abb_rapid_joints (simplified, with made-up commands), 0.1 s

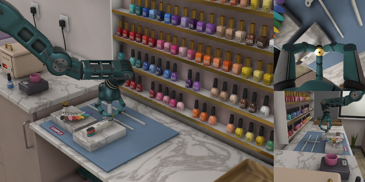R joints 32 32 49 31 -108 52, 463 -180 886, 0 0 -100, 15 -99 0, 22, tips 0 -19 137, 17 10 136, -16 9 137. Torso joints 825. Base. Camera -672 -1148 1709, 73 53 -43, 59 -81 -1
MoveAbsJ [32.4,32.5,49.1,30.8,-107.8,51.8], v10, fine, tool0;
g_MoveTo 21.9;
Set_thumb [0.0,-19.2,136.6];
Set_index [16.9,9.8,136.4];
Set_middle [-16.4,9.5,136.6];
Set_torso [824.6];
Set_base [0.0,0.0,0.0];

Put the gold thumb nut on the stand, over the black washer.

MoveAbsJ [32.4,32.4,49.2,30.8,-107.9,51.9], v10, fine, tool0;
g_MoveTo 6.7;
Set_thumb [0.0,-16.6,135.4];
Set_index [14.7,7.6,135.1];
Set_middle [-14.4,6.5,135.6];
